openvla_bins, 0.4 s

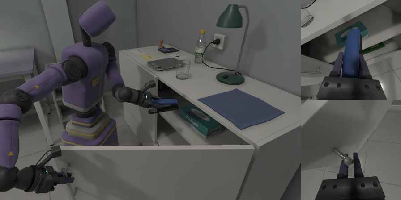R -266 253 605, 56 32 76, 67 37 -65, 12. L 41 13 893, 84 21 50, 13 82 -56, 36. Camera 679, 0 -87 -50

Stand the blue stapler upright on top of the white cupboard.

128 128 128 128 128 128 0 136 91 81 129 177 155 96
